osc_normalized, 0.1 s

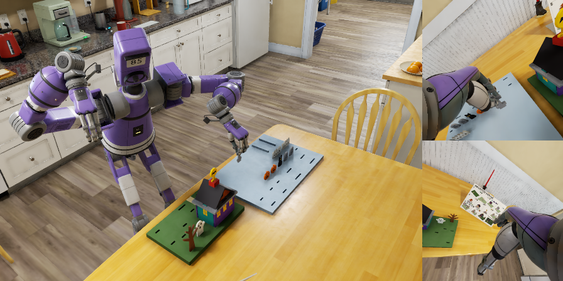R 418 -275 497, 0 0 -100, 99 -15 0, 96, tips 15 -12 123, 21 106 124, 4 106 125, -13 107 122. L 467 280 188, 8 3 -100, -95 -30 -8, 1, tips 15 -39 124, 23 -55 125, 6 -56 125, -10 -42 56. Base. Camera 1500 -505 1111, -71 44 -55, 56 83 -5

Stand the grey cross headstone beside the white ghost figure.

[0.000, 0.000, 0.000, 0.000, 0.000, 0.000, -1.00, 0.000, 0.000, 0.000, 0.000, 0.000, 0.000, 0.000, 0.000, 0.000, 0.000, 0.000, 0.000, 0.010, -0.146, 0.021, 0.000, 0.000, 0.000, 1.00, 0.000, 0.000, 0.000, 0.000, 0.000, 0.000, 0.000, 0.000, 0.000, 0.000, 0.000, 0.000, 0.000, 0.000, 0.000]
